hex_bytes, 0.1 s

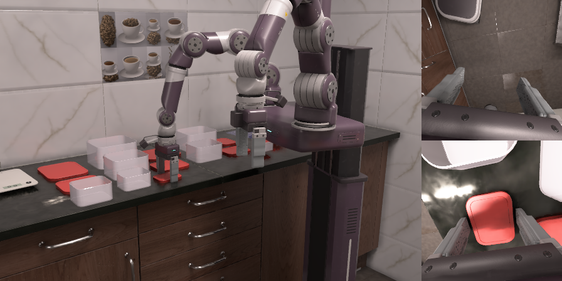R -162 549 1598, 0 100 0, -60 0 80, 83. L 95 317 1067, 0 100 0, 29 0 -96, 94. Base. Camera 1411, 0 25 97, 100 0 0

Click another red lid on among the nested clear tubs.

8018067FE8008008005CD800800800800800800000800800800
